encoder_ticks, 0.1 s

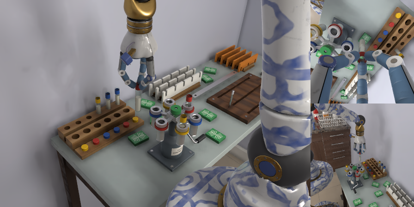R joints 1 10 -4 110 0 60 -3, 454 -28 261, 1 -1 -100, 100 -2 1, 12, tips 0 -14 146, 11 7 146, -12 7 146. Torso joints 534. Base. Camera -12 408 653, 55 -60 -58, -71 -70 5
2056,2158,2008,3298,2050,2726,2010,12,0,-14,146,11,7,146,-12,7,146,534,0,0,2048

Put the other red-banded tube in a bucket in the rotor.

2066,2070,2000,3379,2043,2741,1994,0,0,-6,143,2,0,141,-3,1,141,534,0,0,2048
